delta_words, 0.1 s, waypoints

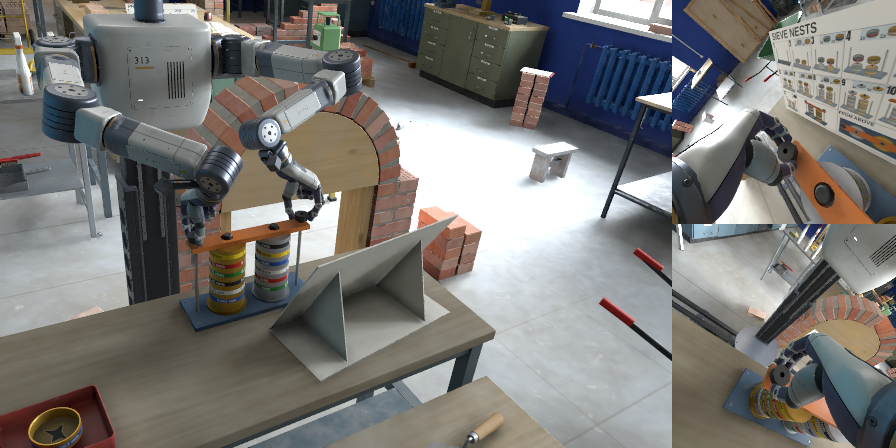R -242 637 1041, 0 100 0, -52 0 86, 27, tips 15 25 125, 24 68 126, 6 67 126, -10 40 65, -21 39 59. L -20 637 1176, 0 100 0, -97 0 -23, 28, tips 15 -24 124, 24 -67 125, 6 -68 125, -10 -41 66, -22 -39 59. Base. Camera 856, 5 49 87, 100 -10 0

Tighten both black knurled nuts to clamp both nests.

R left 1 near 1 tipaway 0 close 16t502518495i499491497m500491496r500500497l501500497 L right 0 cw 1 close 16t501484496i498509498m500507498r500500497l501500498 B500500500
